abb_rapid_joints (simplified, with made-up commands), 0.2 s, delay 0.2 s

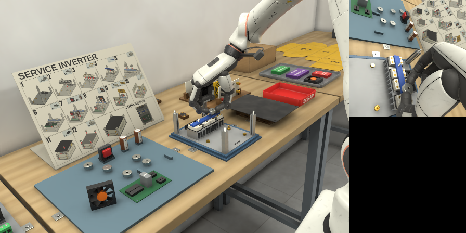R joints 37 23 97 22 74 -126, 575 -214 55, 0 1 -100, 68 73 1, 7, tips 24 46 154, 25 85 156, 9 64 89, -14 61 80, -31 59 72. Torso joints 445. Base. Camera 9 607 512, 60 -68 -42, -77 -63 -7
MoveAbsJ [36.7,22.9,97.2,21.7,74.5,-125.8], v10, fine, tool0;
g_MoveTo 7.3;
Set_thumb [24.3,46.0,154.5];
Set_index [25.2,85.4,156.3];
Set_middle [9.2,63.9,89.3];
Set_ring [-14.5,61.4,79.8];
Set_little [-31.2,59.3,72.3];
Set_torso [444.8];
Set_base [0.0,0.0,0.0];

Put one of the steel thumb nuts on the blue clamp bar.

MoveAbsJ [36.6,18.1,104.6,29.2,61.8,-114.5], v150, fine, tool0;
g_MoveTo 0.0;
Set_thumb [25.3,52.3,152.2];
Set_index [26.3,79.0,153.8];
Set_middle [9.2,64.0,89.2];
Set_ring [-14.8,61.8,79.5];
Set_little [-30.6,59.3,72.3];
Set_base [-0.1,-0.1,0.0];
